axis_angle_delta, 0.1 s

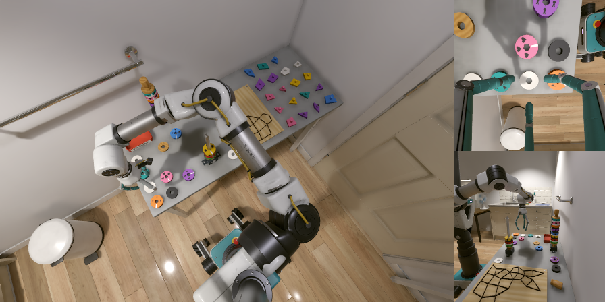R 530 96 839, -1 -1 -100, -76 64 0, 63, tips 0 -38 199, 33 19 199, -33 19 199. Camera 164 -39 1721, 27 -23 -93, -64 -77 0

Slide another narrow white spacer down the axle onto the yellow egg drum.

position: 0.1 0.6 -2.3; rotation: 0.67 -0.75 -0.04 0.5; gripper: 6.4; thumb: 0.0 0.0 0.0; index: 0.0 0.0 0.0; middle: 0.0 0.0 0.0
